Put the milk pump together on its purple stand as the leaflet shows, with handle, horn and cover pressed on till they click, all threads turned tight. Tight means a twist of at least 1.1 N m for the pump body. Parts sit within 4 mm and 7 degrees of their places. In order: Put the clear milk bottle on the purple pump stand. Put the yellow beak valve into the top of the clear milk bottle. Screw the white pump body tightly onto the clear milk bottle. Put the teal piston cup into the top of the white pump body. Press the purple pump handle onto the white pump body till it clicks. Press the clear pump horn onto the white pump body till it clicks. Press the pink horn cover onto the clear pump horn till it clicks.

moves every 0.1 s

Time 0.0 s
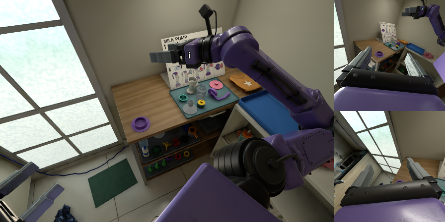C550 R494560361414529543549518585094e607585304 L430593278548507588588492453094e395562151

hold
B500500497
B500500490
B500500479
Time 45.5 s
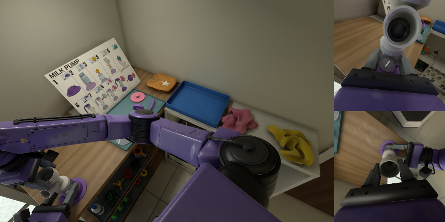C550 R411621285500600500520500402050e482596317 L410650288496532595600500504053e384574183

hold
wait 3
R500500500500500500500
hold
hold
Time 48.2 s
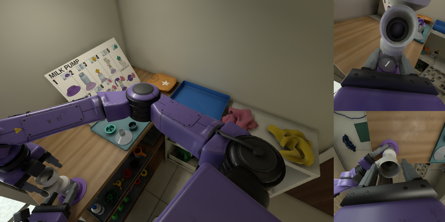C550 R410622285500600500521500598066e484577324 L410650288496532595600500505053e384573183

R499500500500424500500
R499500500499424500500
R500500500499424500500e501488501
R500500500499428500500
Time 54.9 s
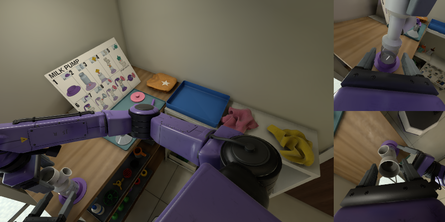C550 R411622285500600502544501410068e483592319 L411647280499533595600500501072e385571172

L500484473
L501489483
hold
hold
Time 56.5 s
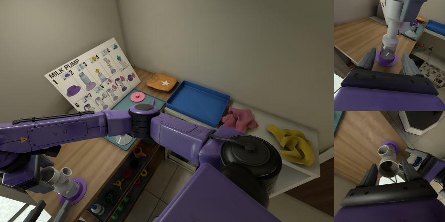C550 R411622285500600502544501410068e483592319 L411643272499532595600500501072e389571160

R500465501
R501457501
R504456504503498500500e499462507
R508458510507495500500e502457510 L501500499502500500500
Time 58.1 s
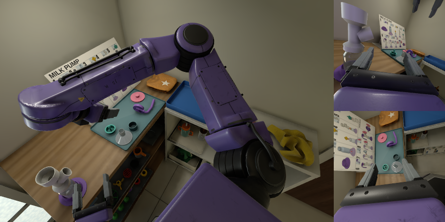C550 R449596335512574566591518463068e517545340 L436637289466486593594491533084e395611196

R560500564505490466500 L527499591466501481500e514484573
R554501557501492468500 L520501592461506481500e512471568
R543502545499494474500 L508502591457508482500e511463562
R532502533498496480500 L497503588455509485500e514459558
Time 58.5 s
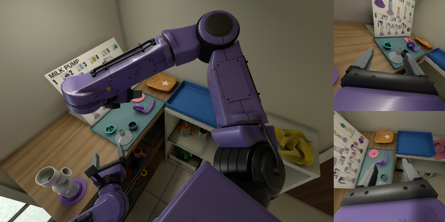C550 R468596356530562573595484474068e529540341 L443637320466529590591486539084e399606218

R519502520 L483502579459507490500
R510501510499499493500 L474501568464505496500
R504500504 L471500552473503500500
L474499538481501502500
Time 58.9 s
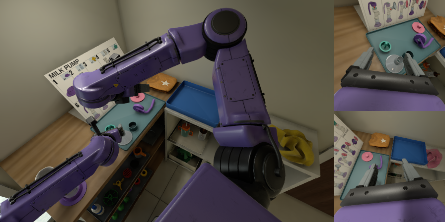C550 R473596361535559573594474477068e532539340 L437639342473564572592495538084e405595233

L482499522488501501500
L490498512494500501500
hold
L498499501
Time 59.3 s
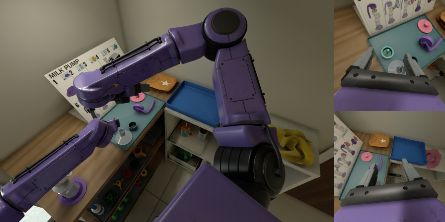C550 R473596361535559573594473477068e532539340 L433639348473571565592500538084e408591238

hold
hold
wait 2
L497511506500500500465
L494522513500500500460
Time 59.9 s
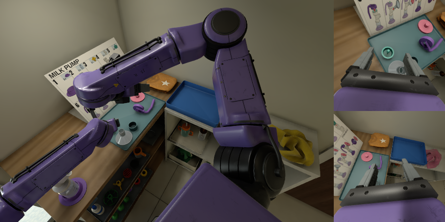C550 R473596361535559573594473477068e532539341 L432639348473571565592500538072e408591238

L492532518500500500460
L491534520
L492529519
L493524516
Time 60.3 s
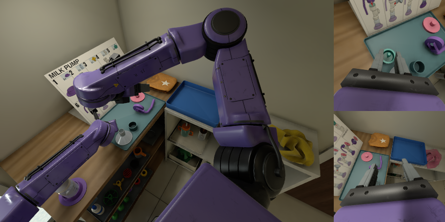C550 R473596361535559573594473477068e532539340 L430649354473571565592500538032e413596241

L496515511
hold
hold
L500501501500500500476
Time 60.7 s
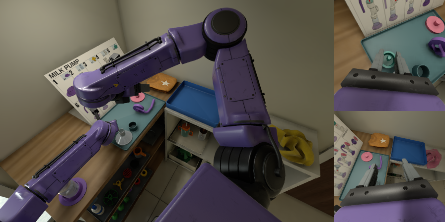C550 R473596361535559573594473477068e532539340 L429652356473571565592500538032e416598243

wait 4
L500500499500500500496
hold
hold
hold
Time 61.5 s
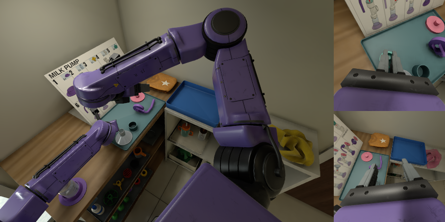C550 R473596361535559573594473477068e532539341 L429652356473571565592500538012e416598243

L499489499
L499476497501501500500
L496462490501504499500
L493453480502508498500
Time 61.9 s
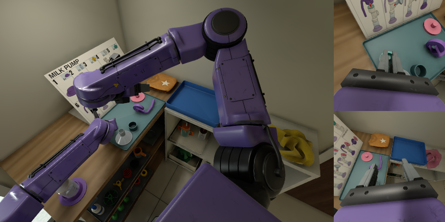C550 R473596361535559573594473477068e532539340 L429647356473570566593500538012e414595242

L488451466502508496500e454484463
L485450453502506496500
L484450440501498496500
L486448431500488498500
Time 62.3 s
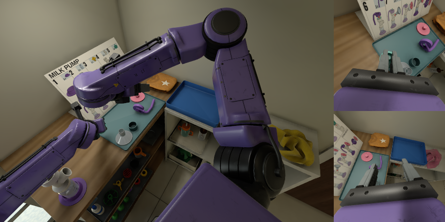C550 R473596361535559573594473477068e532539341 L425633344480570569595496532012e400590230

L490445426499475499500
L493443425497465501500
L496444428497460502500
L498447435497460503500
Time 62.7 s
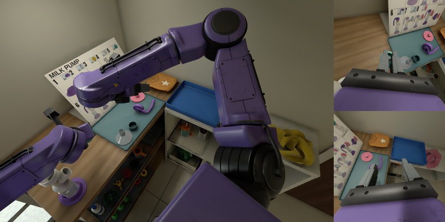C550 R473596361535559573594473477068e532539341 L423618325466570562585495552012e393577222

L500457447498466503500
L501468460498474503500
L501480475498483502500
hold
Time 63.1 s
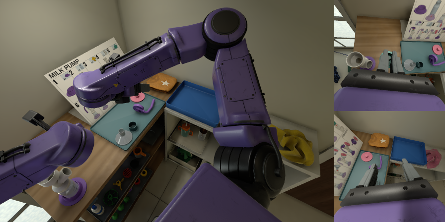C550 R473596361535559573594473477068e532539341 L423605309445570546563498578012e395562224

L500496494
L499499498500498500500
hold
hold
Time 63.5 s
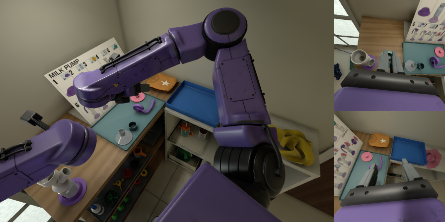C550 R473596361535559573594473477068e532539341 L423603307442570542558500581012e396561224

hold
L494500491
L486500480
L476500468
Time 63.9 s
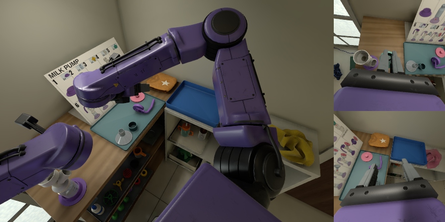C550 R473596361535559572594474477068e532539340 L421603304442570542558499581012e394561222

L470500459
L468500457
L470502458
L476505467499500500500
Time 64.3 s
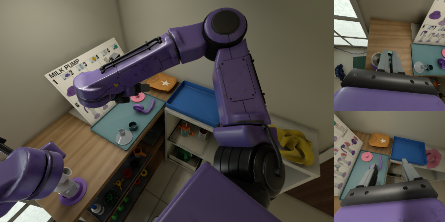C550 R473596361535559573594473477068e532539341 L412604291443570542559499581012e388562208

L484510477
L491515487
L496519495e497514495
L498520498
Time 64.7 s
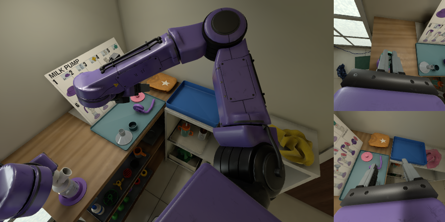C550 R473596361535559573594473477068e532539341 L409608287443570542559500581012e386564200

L499518500
L500513500
hold
hold
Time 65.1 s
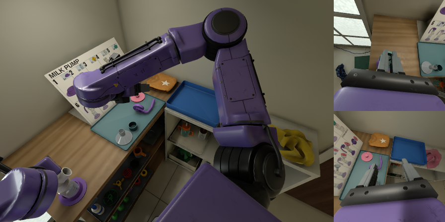C550 R473596361535559573594473477068e532539341 L409612287443570542559500581012e385567201

hold
hold
R495511505 L500500500500500500520
R490525510500499500500 L501498499
R483545519 L505492496
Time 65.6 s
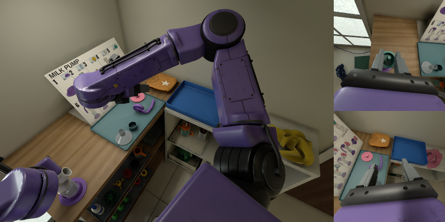C550 R472598362535559573594474477068e530540341 L409612287443570542559500581032e385568201

R477560525500499500518 L510484492
R473573530500499500500 L515475488
R471579532500498501517 L518469486
R472579531 L518469486
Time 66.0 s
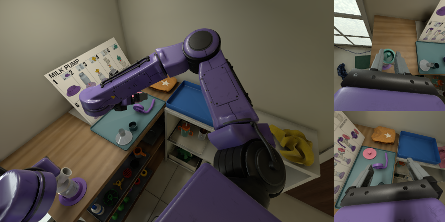C550 R465618370535559573594473477094e522553345 L412606284443570542559500581032e386563200

R473573529500498501500 L516473488
R478560524 L511482492
R483545518
R490528511 L502496498
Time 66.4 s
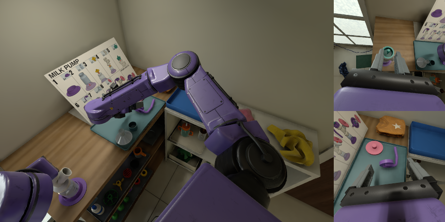C550 R457637378534559573594473478094e513567345 L417599281443570542559500581032e387559201

hold
hold
hold
R500500500500499500500
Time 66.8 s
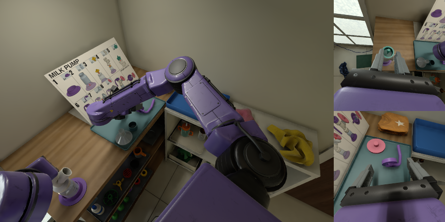C550 R456641379533559573594474479094e512570345 L417599281443570542559500581032e387559201

hold
hold
hold
R503510507500500500487
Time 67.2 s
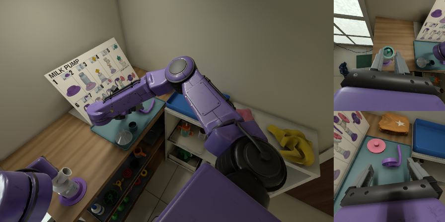C550 R456641379533559574594474479093e512570345 L417599281443570542559500581032e387559201

R507520514500500500481
R510528521
R512530524
R511526522
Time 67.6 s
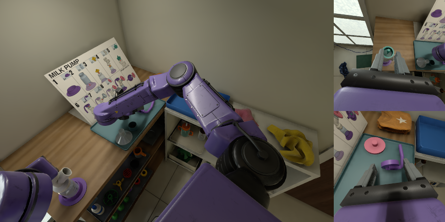C550 R459649385533559573594473479075e513574345 L417599281443570542559500581032e387559201

R509521519
R506513513
hold
hold
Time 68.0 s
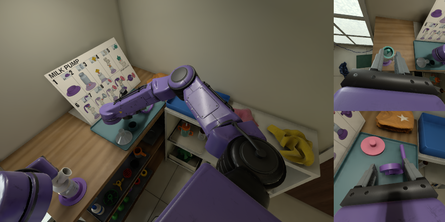C550 R461653389533559573594473479075e515578346 L417599281443570542559500581032e387559201

R500501500501500500470
R500500500
hold
R500500500
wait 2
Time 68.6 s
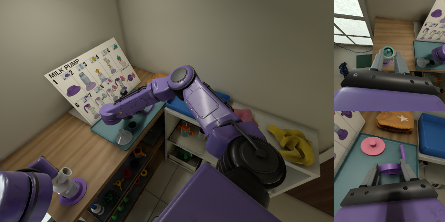C550 R461653389533559574594474479058e515578346 L417599281443570542559500581032e387559201

R500488499 L499489505500506500500
R500476498499498500500 L498477511500512500500
R498462495498490497500 L497461519500522500500
R495454489496479493500 L498449524500530500500
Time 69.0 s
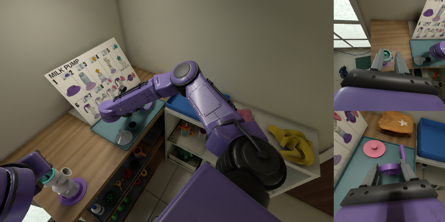C550 R460648389531559574595473481058e517574346 L416594283447571547566500575032e386559198

R490450482494468488500 L498440528501539500500
R484449475493459483500 L499435530501545500500
R479451469494455479500 L499434530501549500500
R475453465496453476500e522467498 L500433529501549500500e498507496
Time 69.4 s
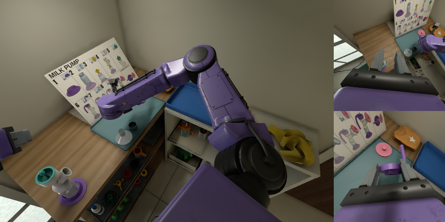C550 R456631381508561579587457524058e525563348 L416574293475571565594500535032e385561191

R473456462498453475500 L500435527501546500500
R472459461500453474500 L499438525501539500500
R471462461502453473500 L499449521502531500500
R471465461505453472500 L500460516502522500500
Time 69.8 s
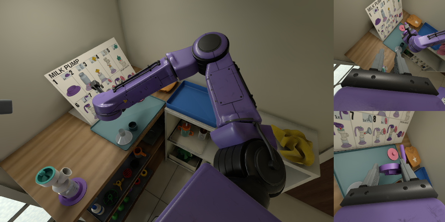C550 R447619369486562578551437559058e530553346 L415556301503571570600500496032e386560195

R470467460507453472500 L500475509501514500500
R470469459508454472500
R470471458510454472500
R471472458512455473500
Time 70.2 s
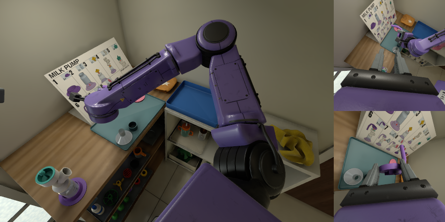C550 R439609357468562572499424565058e530545344 L415551302509571570599500487032e386558197

R472474458514455473500
R473476457515455474500
R473478457517455474500
R474480457518455475500e495482489
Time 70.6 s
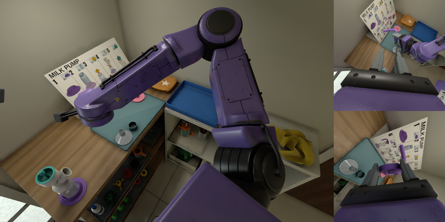C550 R431602344452561563452422540058e529538340 L415551302509571570599500487032e386558197

R475482457520455475500e494483489
R476483456521455476500
R477485455522455477500
R477487453522455478500
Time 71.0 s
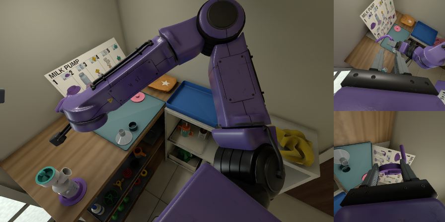C550 R424598332442562553427432500058e527533336 L415551302509571570599500487032e386558197

R479489452523456479500
R480492450523456480500
R482495449524455481500
R483498448524455482500
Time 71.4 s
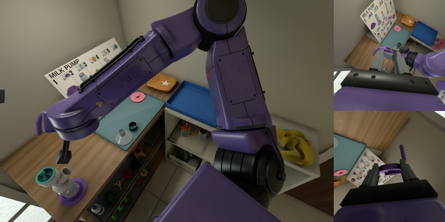C550 R418595316433564537428457445058e524528331 L415551302509571570599500487032e386558197

R484504445525454483500
R485510441524455484500
R487518439522457485500
R489525440519461487500e469499483 L500500500
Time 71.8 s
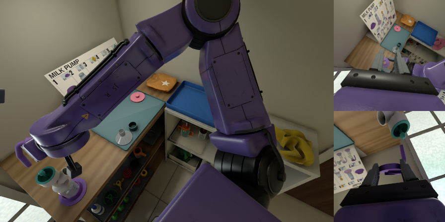C550 R413598298430568522458486410058e517524325 L415551302509571570599500487032e386558197

R491526448515469490500
R494523460510477493500
R497515475506486496500
R499508487
